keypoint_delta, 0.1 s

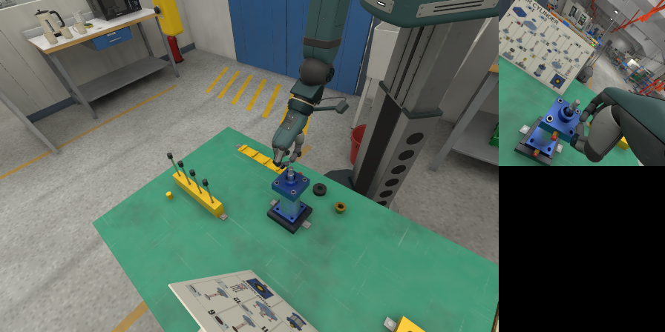R 53 459 431, 1 99 -12, -77 -7 -63, 1, tips 18 34 106, 18 57 108, 6 44 65. Base. Camera 645, -8 72 69, 99 11 0

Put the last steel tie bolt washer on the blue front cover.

R500509499497500497503501502t500503499i500497498m500500500 B500500500
